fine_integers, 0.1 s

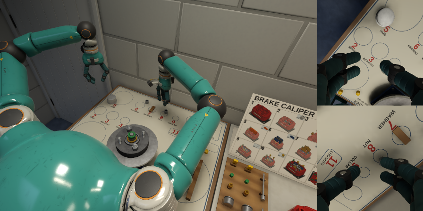R 574 -57 128, -1 -1 -100, 72 70 -2, 28, tips 0 -23 145, 12 22 146, -12 22 146. L 479 259 211, 0 0 -100, 62 -78 0, 27, tips 0 23 145, 12 -21 146, -12 -22 146. Base. Camera -61 -296 710, 68 28 -67, 42 -91 5
57444,-5715,12774,-12230,-28849,280,2794,0,-2280,14529,1151,2247,14645,-1151,2201,14633,47865,25941,21142,29652,10305,14,2716,0,2266,14520,1151,-2143,14622,-1152,-2177,14621,0,0,0

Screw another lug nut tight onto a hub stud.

60752,-5717,8774,-12240,-28905,234,2831,0,-2208,14544,1152,2184,14588,-1151,2193,14624,47862,25942,21147,29648,10302,10,2691,0,2256,14526,1151,-2093,14602,-1152,-2106,14656,-19,-20,-1
